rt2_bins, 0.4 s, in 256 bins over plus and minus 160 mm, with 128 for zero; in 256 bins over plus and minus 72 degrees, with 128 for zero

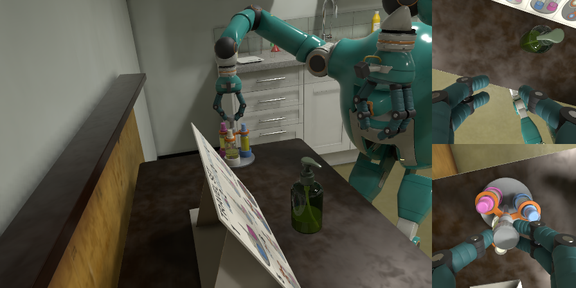R 405 -397 172, 1 -2 -100, -76 65 -2, 21, tips 0 -19 144, 12 19 145, -12 20 145. L 512 149 280, 9 -8 -99, -33 -94 5, 35, tips 0 27 145, 12 -26 146, -12 -25 146. Base. Camera 1116 398 527, -57 -72 -39, -75 65 -11

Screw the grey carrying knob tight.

0 128 128 128 129 127 45 242 128 128 128 128 128 128 128 128 128 128 128 128 128 128 128 183 128 128 128 128 128 128 128 128 128 128 128 128
